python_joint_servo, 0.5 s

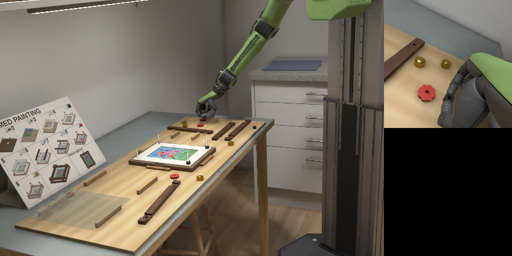R joints -32 46 62 -12 99, 207 -602 38, 18 9 -98, 44 -90 0, 3, tips 18 33 107, 18 58 109, 6 44 66, -10 41 58. Torso joints 917. Base. Camera 1443 1051 648, -55 -78 -30, -80 59 -7
arm.servo_j([-0.553, 0.807, 1.074, -0.214, 1.722])
arm.gripper.move(0.003)
arm.move_thumb(0.018, 0.033, 0.107)
arm.move_index(0.018, 0.058, 0.109)
arm.move_middle(0.006, 0.044, 0.066)
arm.move_ring(-0.010, 0.041, 0.058)
torso.move(0.917)
base.move(0.000, 0.000, 0.000)

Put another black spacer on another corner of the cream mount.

arm.servo_j([-0.504, 0.815, 1.205, -0.385, 1.707])
arm.gripper.move(0.000)
arm.move_thumb(0.018, 0.037, 0.105)
arm.move_index(0.019, 0.053, 0.106)
arm.move_middle(0.006, 0.044, 0.065)
